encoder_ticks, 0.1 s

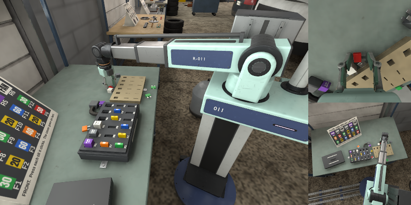R joints 91 82 125 125 -4 -83 16, 18 -699 16, -6 2 -100, -95 29 7, 44. Torso joints 709. Base. Camera 646 -88 537, -71 -35 -62, -44 90 0
3088,2984,125,125,2005,1102,2232,44,709,0,0,2048

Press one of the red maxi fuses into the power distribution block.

3088,2983,125,125,2003,1103,2233,28,709,0,0,2048
